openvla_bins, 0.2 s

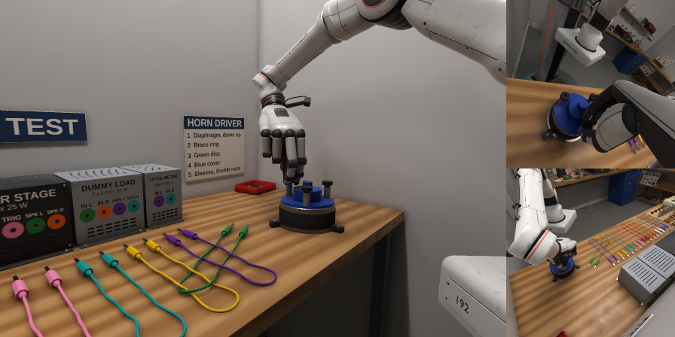R 95 20 736, 1 99 14, 17 14 -98, 17, tips 21 47 176, 33 85 178, 9 85 177, -15 61 80, -31 60 72. Base. Camera 1038, 0 -99 -14

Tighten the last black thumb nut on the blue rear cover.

128 128 128 128 178 133 4 128 128 128 128 128 128 128 128 128 128 128 128 128 128 128 128 128 128
